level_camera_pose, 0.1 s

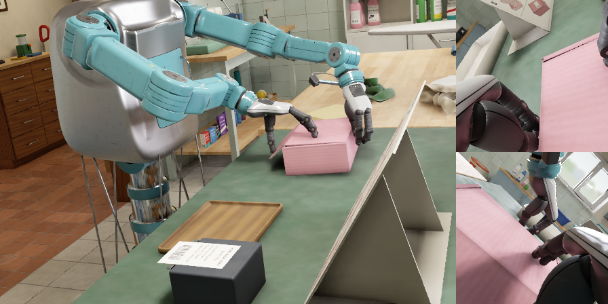R 112 431 1451, 34 93 -11, 88 -36 -31, 96, tips 14 -13 122, 21 106 124, 4 107 125. L 277 442 1434, 0 100 0, -22 0 98, 0, tips 15 -41 125, 21 -51 126, 4 -50 125. Base. Camera 501, -4 29 96, 99 13 0
R528608613534593489588464469096t500500500i500500500m500500500 L569611608500600500478500598000t500500500i500500500m500500500 B500500500

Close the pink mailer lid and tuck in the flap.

R526608613530595489589468468096t501502501 Lt501497499i500503499m500501500
